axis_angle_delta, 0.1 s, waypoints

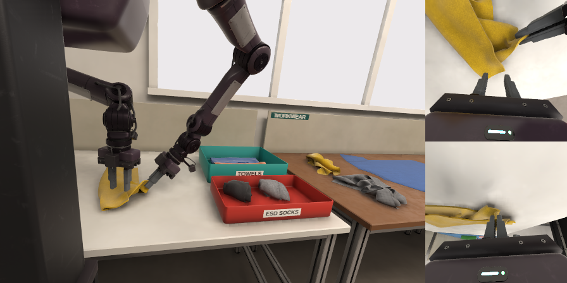R 320 -118 866, -13 68 -73, -95 -29 -10, 3. L 252 -41 895, 1 2 -100, -36 -93 -2, 36. Base. Camera -341 -193 1191, 95 -21 -23, -20 -98 7

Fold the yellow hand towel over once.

right position: 0.0 0.0 -0.1; rotation: 0.53 0.43 0.73 0.7; gripper: 0.0
left position: -0.5 -1.0 -2.3; rotation: 0.86 -0.40 -0.32 1.8
